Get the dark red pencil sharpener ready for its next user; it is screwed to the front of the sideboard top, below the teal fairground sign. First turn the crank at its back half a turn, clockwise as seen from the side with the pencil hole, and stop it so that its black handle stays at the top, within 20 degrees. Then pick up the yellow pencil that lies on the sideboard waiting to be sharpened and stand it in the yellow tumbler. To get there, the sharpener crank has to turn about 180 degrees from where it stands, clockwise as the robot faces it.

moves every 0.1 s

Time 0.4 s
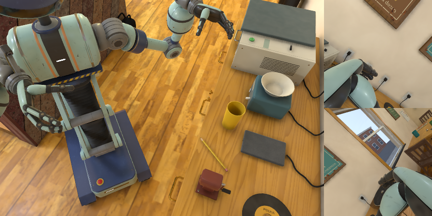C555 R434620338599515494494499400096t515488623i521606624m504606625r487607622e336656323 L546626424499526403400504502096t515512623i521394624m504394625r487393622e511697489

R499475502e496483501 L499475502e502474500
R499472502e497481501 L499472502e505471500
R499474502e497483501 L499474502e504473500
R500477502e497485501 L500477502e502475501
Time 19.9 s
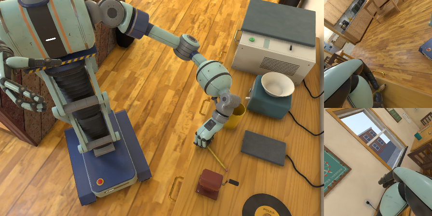C555 R433597338599515494494499400096t515488623i521606624m504606625r487607622e336632323 L544715357513597479585500553000t517465607i519444608m506456574r490460566e525665452

Lt500497500i500505500
Lt500497500i500505500
Lt500500499i500501499
Lt501498497i501503498m500500498r500500498
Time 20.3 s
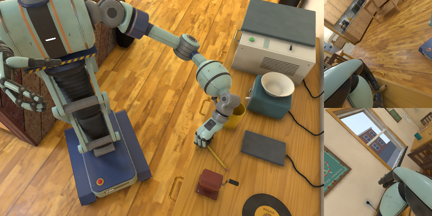C555 R433597338599515494494499400096t515488623i521606624m504606625r487607622e336632323 L544715357513597479585500553000t517464607i519446608m506456574r490460566e525665452

Lt501497497m500500497r500500497
Lt501496498i501504499m500500497
Lt500496499m500500497r500500497
Lm500500497r500500497
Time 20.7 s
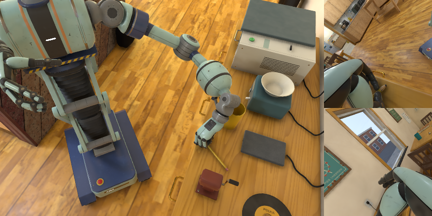C555 R433597338599515494494499400096t515488623i521606624m504606625r487607622e336632323 L544715357513597479585500553000t518464606i519446608m506456570r490460563e525665452

Li500504498m500500497
Lm500500497r500500497
L500500503
L500497503m500500497r500499498
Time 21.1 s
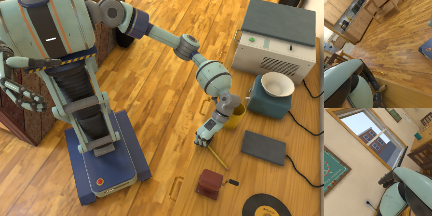C555 R434597338599515494494499400096t515488623i521606624m504606625r487607622e336632323 L544715357513597479585500553000t518464606i519446608m507456567r490460559e525665452

L500494503
L499490502t500498499i500503499r500499499
L499486502i500502499m500500501r500499500
L499483502m500500502r500500501
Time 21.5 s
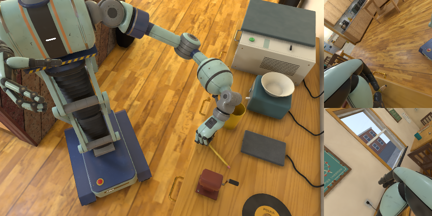C555 R434597338599515494494499400096t515488623i521606624m504606625r487607622e336632323 L544711357513597479585500553000t517464606i519446608m507456566r490458558e525664452

L499482502
L499482502m500500502
L500483502
L500485502
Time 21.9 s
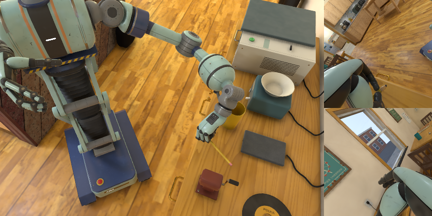C555 R434597338599515494494499400096t515488623i521606624m504606625r487607622e336632323 L544704357513597479585500553000t517464606i519446608m507456568r490459559e527661453

L499490502e501497486
hold
hold
hold
hold
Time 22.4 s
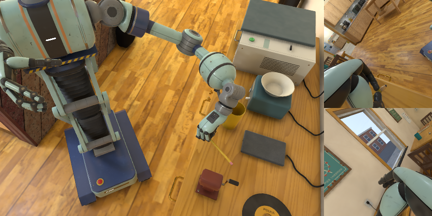C555 R434597338599515494494499400096t515488623i521606624m504606625r487607622e336632323 L544702357513597479585500553000t517464606i519446608m507456568r490459559e527659453

hold
L497491504500498502500
L494483506500495505500
L492476508500492508500
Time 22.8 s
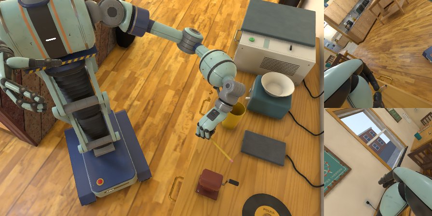C555 R434597338599515494494499400096t515488623i521606624m504606625r487607622e336632323 L543698358509598480582504556000t517464606i519446608m507456568r490459559e528658454

L490473508500489510500
L490472508500488512500
L491471507500487513500
L493472506500487513500
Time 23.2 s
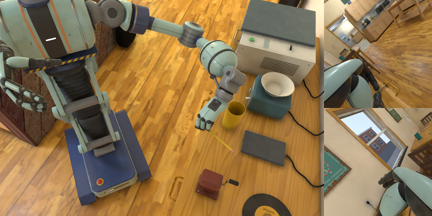C555 R434597338599515494494499400096t515488623i521606624m504606625r487607622e336632323 L538686360495598481569517570000t517464606i519446608m507456568r490459559e529655460

L494473506500487513500
L495475506500487513500
L496475506500486513500
L498476505501486513500
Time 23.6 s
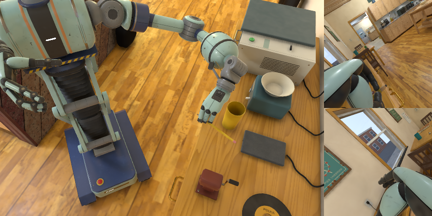C555 R434597338599515494494499400096t515488623i521606624m504606625r487607622e336632323 L536675361481596479550528582000t517464606i519446608m507456568r490459559e530651466

L499477505500487514500
L500478505500487514500
L502479505500487513500
L504479506500487513500
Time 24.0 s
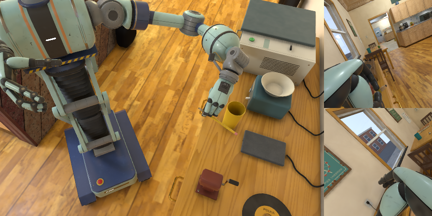C555 R434597338599515494494499400096t515488623i521606624m504606625r487607622e336632323 L536665362466591475527535590000t517464606i519446608m507456568r490459559e530647470

L504481507500487513500
L506481507500486513500
L507482507501486513500
L509483507501487513500
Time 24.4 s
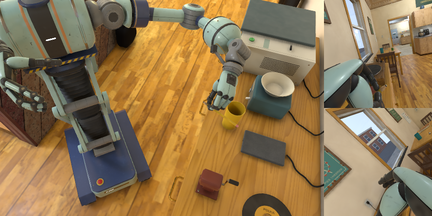C555 R434597338599515494494499400096t515488623i521606624m504606625r487607622e336632323 L539657362455584469502536593000t517464606i519446608m507456568r490459559e530643475

L509484508500487513500
L510485508500487513500t500499499i501503498r500500501
L510486509500487513500e500503498
L511486510500486513500e499506499
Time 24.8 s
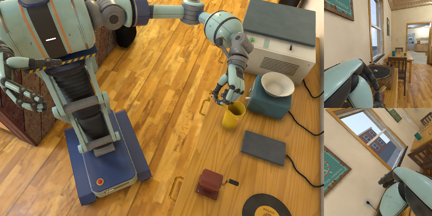C555 R434597338599515494494499400096t515488623i521606624m504606625r487607622e336632323 L543650362447575461481534592000t517465606i519446608m507456568r490459560e530639478

L511487511500486513500e499503501
L511488511500487513500
L512489510500487513500
L513490510500487513500
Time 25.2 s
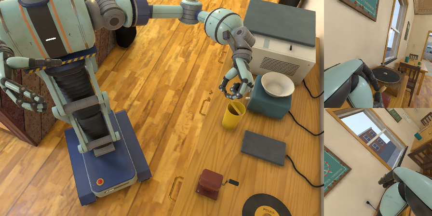C555 R434597338599515494494499400096t515488623i521606624m504606625r487607622e336632323 L551645364442563449454526585000t517465606i519447608m507456568r490459560e528641481

L513491510500487513500
L514493510500488513500
L515494511500488513500
L516496511501487513500e502488501
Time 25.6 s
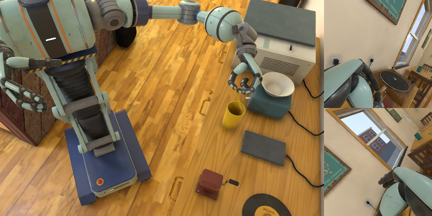C555 R434597338599515494494499400096t515488623i521606624m504606625r487607622e336632323 L559642367442552438434515574000t517465606i519447608m507456568r490459560e527643483

L516500511501487513500e502488501
L514502511500489511500e502491500
L512504511500491509500
L508506510500494507500
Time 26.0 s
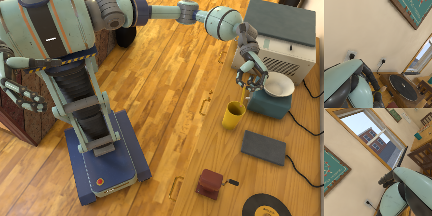C555 R434597338599515494494499400096t515488623i521606624m504606625r487607622e336632323 L567643370445544429422503563000t517465606i519447608m507456568r490459560e526645486

L503506509500496504500
L499505507
hold
hold
hold
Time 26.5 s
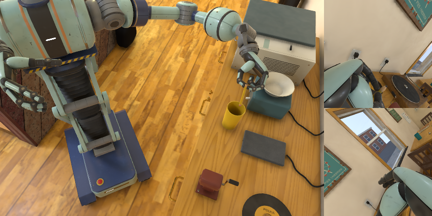C555 R434597338599515494494499400096t515488623i521606624m504606625r487607622e336632323 L568645371446543428420501560000t517465606i519447608m507456568r490459560e525647487

hold
hold
L497499501
hold
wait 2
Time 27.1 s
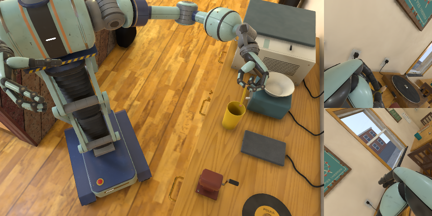C555 R434597338599515494494499400096t515488623i521606624m504606625r487607622e336632323 L568645371446543428420501560000t517465606i519447608m507456568r490459560e525646487

L494507502
L492517503
L493525505
L495529505
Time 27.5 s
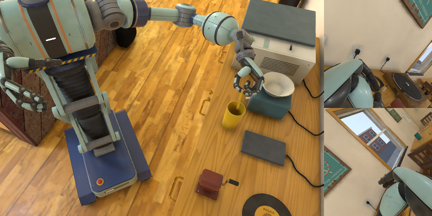C555 R434597338599515494494499400096t515488623i521606624m504606625r487607622e336632323 L567653372446543428420501560000t517465606i519447608m507456568r490459560e523650488

L497530505
L498530505e501506493
L499530506
L500531506
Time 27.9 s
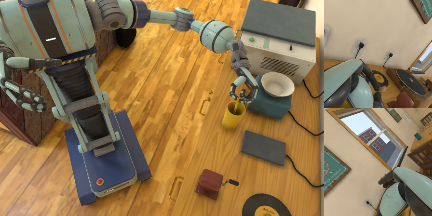C555 R434597338599515494494499400096t515488623i521606624m504606625r487607622e336632323 L568665373446543428420501561000t517465606i519447608m507456568r490459560e521655488

L500529506
L501528505
L500522504
L499515504
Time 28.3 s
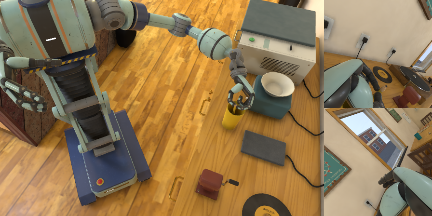C555 R434597338599515494494499400096t515488623i521606624m504606625r487607622e336632323 L569677374446543428421501561000t517465606i519447608m507456568r490459560e519662487

L499507503
hold
hold
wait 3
L498498503
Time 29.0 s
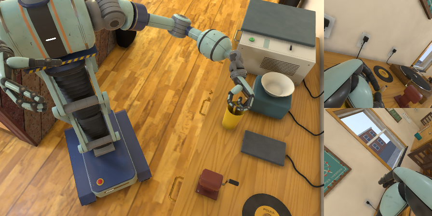C555 R434597338599515494494499400096t515488623i521606624m504606625r487607622e336632323 L569679375446543428421501561000t517465606i519447608m507456568r490459560e518663486

hold
L498499503
hold
hold
Lt501498500i500501499
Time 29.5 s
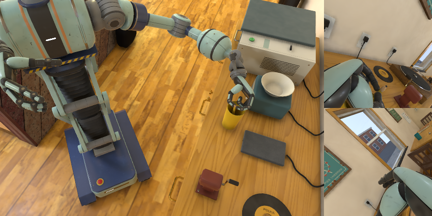C555 R434597338599515494494499400096t515488623i521606624m504606625r487607622e336632323 L569679375446543428421501561000t517465606i519447608m507456568r490459560e518663487

Lt500499500
Lt500501500i500499500
hold
Lt500502500i500499500
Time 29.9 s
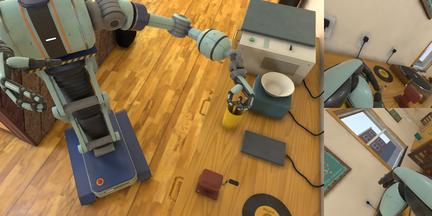C555 R434597338599515494494499400096t515488623i521606624m504606625r487607622e336632323 L569679375446543428420501561000t518465606i519446608m507456568r490459560e518663487

Lt500502500i500497500m500500501r500500501
Lt500505500i499492500m500500503r500501503
Lt499508501i498490500m500500504r500501504
Lt499509500i498488500m500500504r500501504
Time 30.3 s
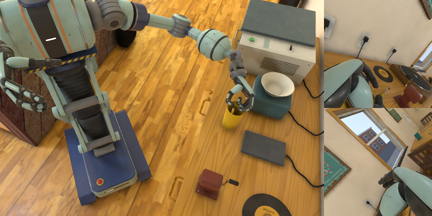C555 R434597338599515494494499400096t515488623i521606624m504606625r487607622e336632323 L569679375446543428421501561010t517472607i518437608m507456571r490460564e518663487

Lt499508500i498491500m500500503
Lt500504500
Lt500501500i500498500r500500501
L498499503m500500501
